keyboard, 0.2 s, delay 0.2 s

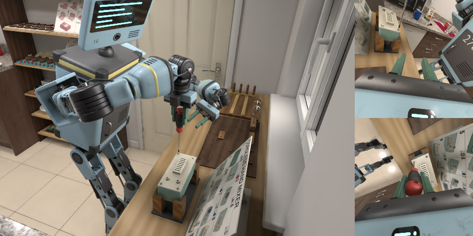R 17 458 781, 1 100 2, 86 0 -51, 33. L 87 578 960, -71 35 -61, -70 -25 67, 42. Base. Camera 760, 1 50 87, 100 -2 0

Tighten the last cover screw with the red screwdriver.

R> a1 s1 q25 x33
